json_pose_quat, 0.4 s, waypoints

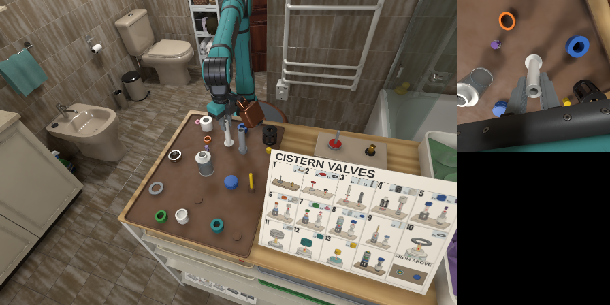R 610 -167 118, 0 0 -100, -64 77 0, 21. Base. Camera 1304 -191 737, -67 2 -74, 15 98 -11
{"arm": {"position": [0.610, -0.167, 0.118], "rotation": [0.002, -0.340, 0.940, 0.000], "gripper": 0.021}, "base": [0.000, 0.000, 0.000]}

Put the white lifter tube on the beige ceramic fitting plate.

{"arm": {"position": [0.607, -0.107, 0.167], "rotation": [0.001, -0.336, 0.942, 0.001], "gripper": 0.010}}
